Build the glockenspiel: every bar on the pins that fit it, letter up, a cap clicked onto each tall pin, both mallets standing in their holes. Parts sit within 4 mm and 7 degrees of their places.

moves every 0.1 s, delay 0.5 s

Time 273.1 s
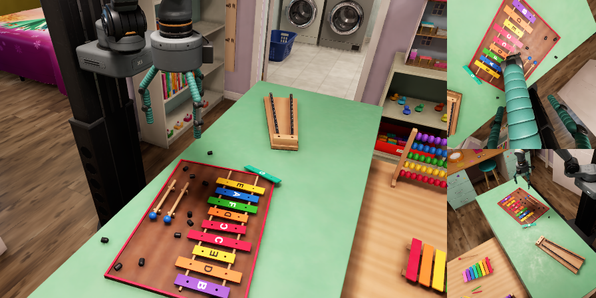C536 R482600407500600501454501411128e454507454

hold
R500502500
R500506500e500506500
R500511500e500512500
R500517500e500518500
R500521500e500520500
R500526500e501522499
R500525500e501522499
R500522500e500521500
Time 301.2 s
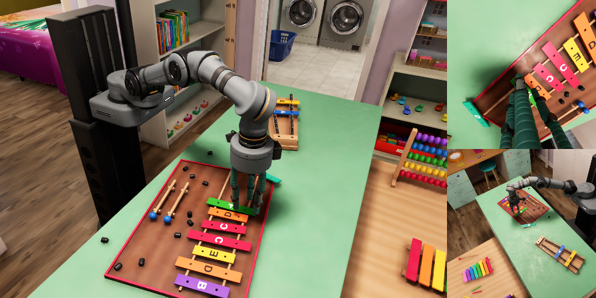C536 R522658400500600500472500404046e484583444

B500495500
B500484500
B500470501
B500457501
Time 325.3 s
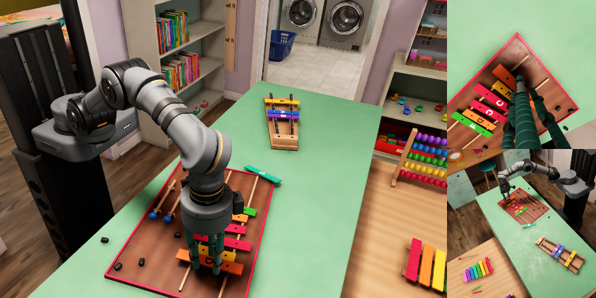C536 R499658360500600499473499404037e458572401

R516498555
R516498555501498500500
R515498554501498500500
R515498554501498500500
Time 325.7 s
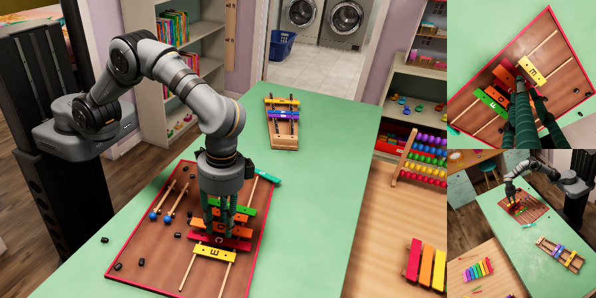C536 R505655382500600498476498403037e460563416

R515497554
R516497555501498500500
R516498555
R515498554501498500500
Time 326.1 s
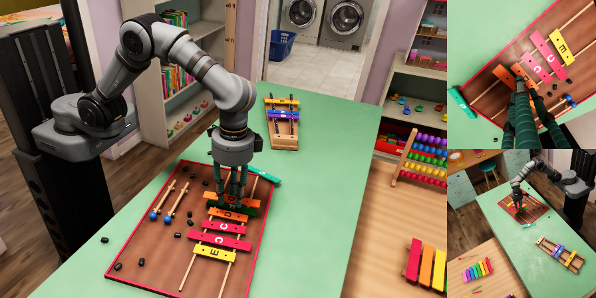C536 R512655405500600498478498402037e463558429

R515498554500498500500
R516498554500498500500
R515498555501498500500
R515498554501498499500
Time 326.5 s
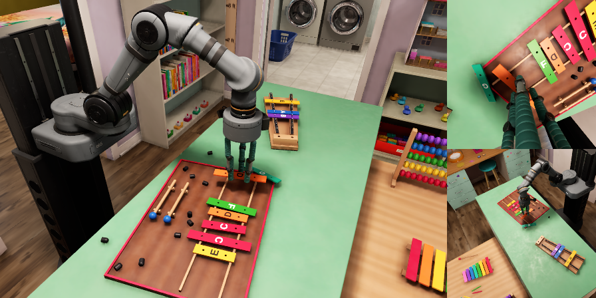C536 R518654429500600499481499402037e466557442

R515498554501498499500
R515498554
R515498555500498500500
R515498555500498500500
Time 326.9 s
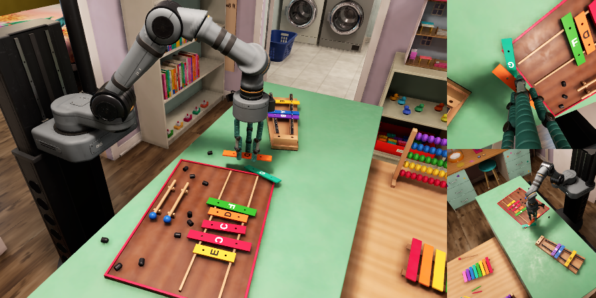C536 R525653452499600499483499401037e471558456

R515498554501498499500
R515498551501498499500
R514499547
R510501536
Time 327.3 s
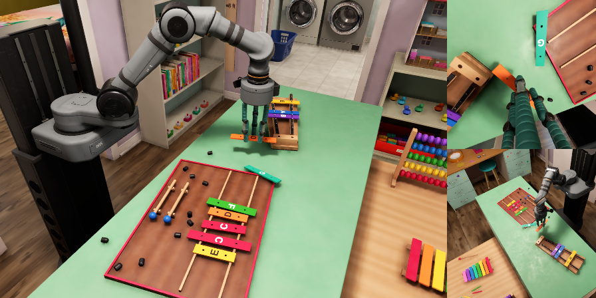C536 R532652475500600500486500401037e476561469

R507502524500499500500
R504501511
hold
R500500499501500499500
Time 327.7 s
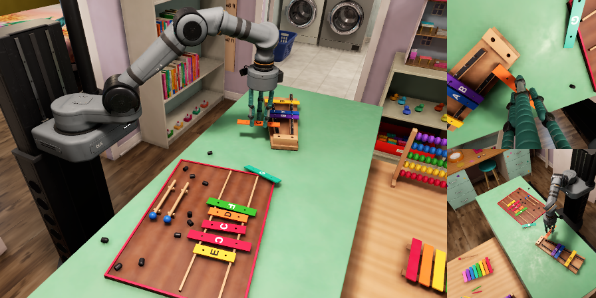C536 R538651498500600500489500401037e483568484

hold
R500500500500500500500
R500500500
hold
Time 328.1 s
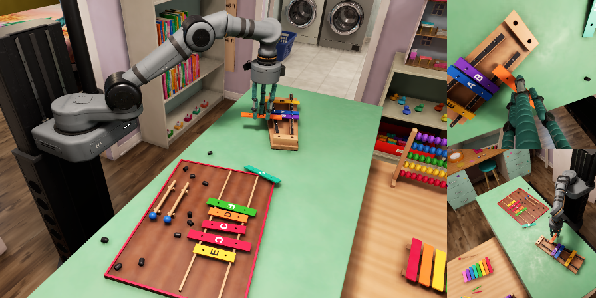C536 R542651510499600499490499401037e486574492

hold
hold
B500504500
B500513500
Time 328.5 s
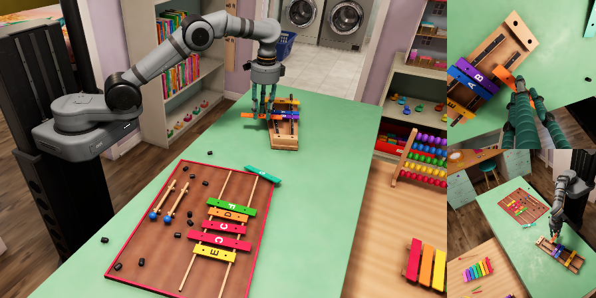C536 R542652510500600500490500401037e486574491

B500525500
B500538499
B501549499
B501557499
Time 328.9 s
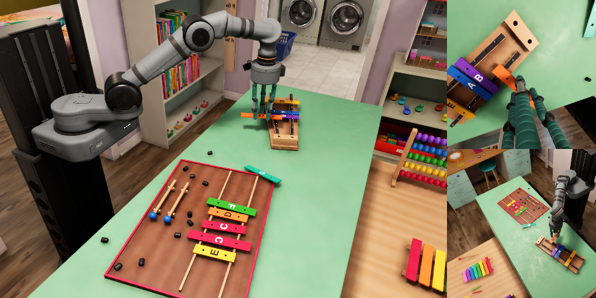C536 R542652509500600500490500401037e486574491

B500562500
B500563500
B500561499
B500556499
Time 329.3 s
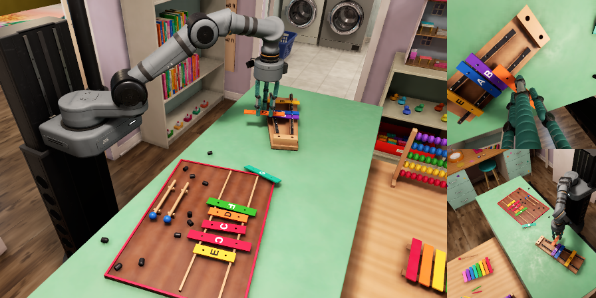C536 R546651518500600500490500401037e490574500

B500549499
B500539500
B500527500
B500513500
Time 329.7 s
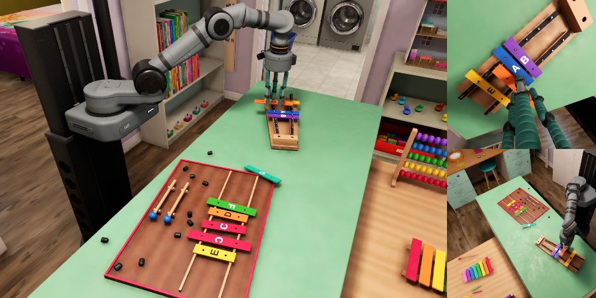C536 R558652541500600500490500401037e502574523

hold
hold
hold
hold
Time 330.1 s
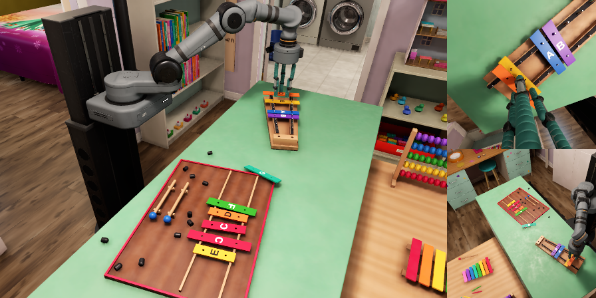C536 R568652560500600500490500401037e512574542

hold
hold
hold
R499500500
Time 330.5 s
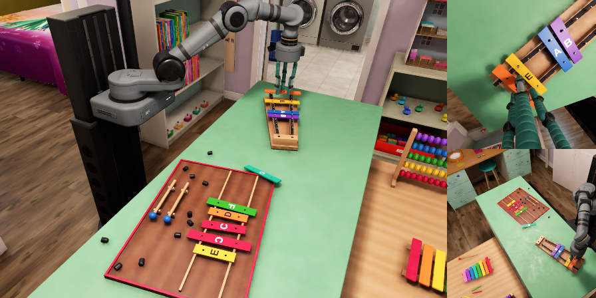C536 R569651562500600500489500401037e514574545

R499500501
hold
hold
hold
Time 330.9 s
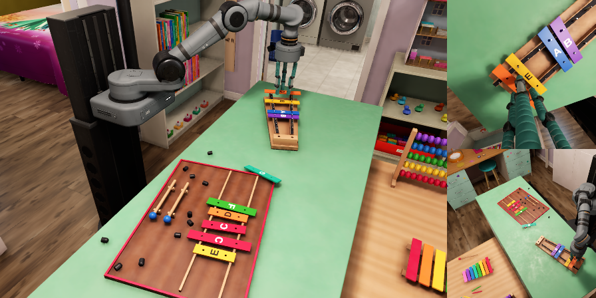C536 R569652562500600500490500401037e514574545

hold
hold
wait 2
R500501500
R500503499500499500500
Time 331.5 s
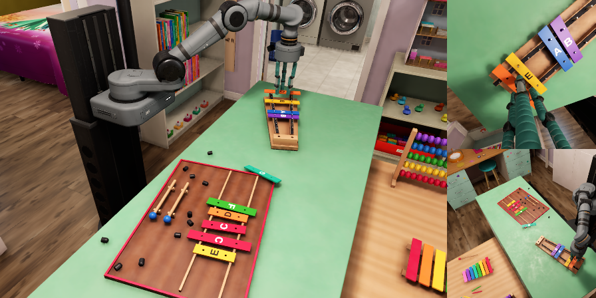C536 R569652563500600500490500401037e514574545

R500505499
R500506499500500499500
R500506500
R499505500
R500505500
R500505500
R500506500
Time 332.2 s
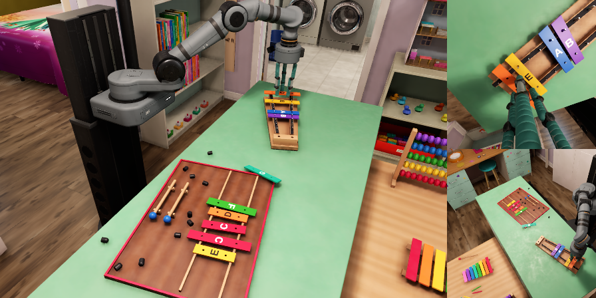C536 R569653562500600500490500400037e514574545

R500506500
R500504500
R500502500
hold
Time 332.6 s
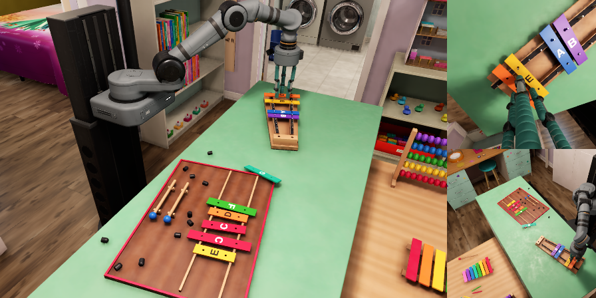C536 R569656562501600500490500400037e513573544

hold
R500501500500500500510
R500500500500500500509
hold
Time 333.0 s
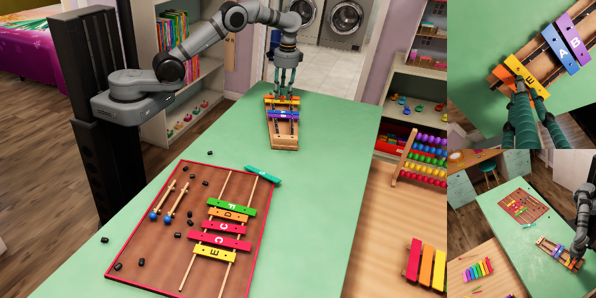C536 R569658562501600500490500400037e514574544

hold
R500496499
R500487497
R496483487
R490485470
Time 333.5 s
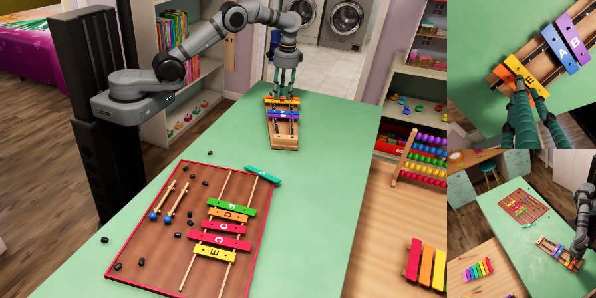C536 R569658562501600500490500400045e514574544

R487491456500501500500
R485496449
R484500449500501501500
R483502449500502501500
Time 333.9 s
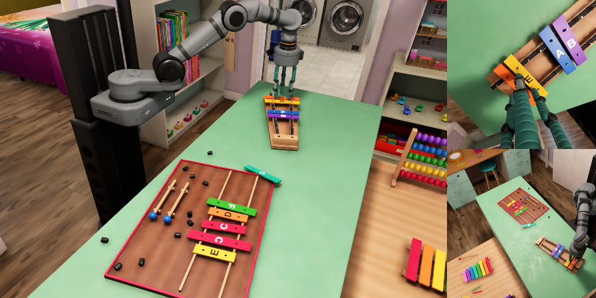C536 R569654561501600500490500400046e513573544

R483502448
R483502447499501501500
R484502447499502501500
R484502448
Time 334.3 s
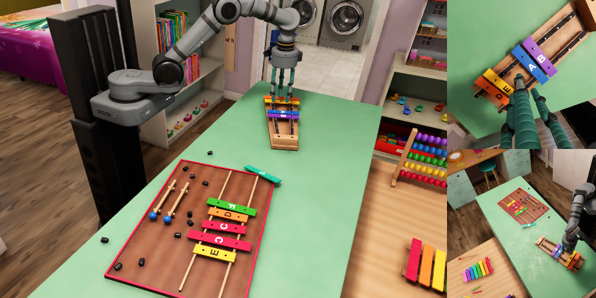C536 R563651542501600500489500401046e507564533

R484502448500502500500
R483502448
R483502448
R484502448499501501500
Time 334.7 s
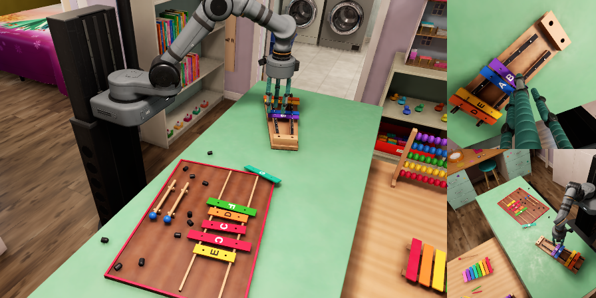C536 R555652520501600500487500401046e501558519

R484502448499502501500
R483502448500502500500
R483502447500502500500
R483502447
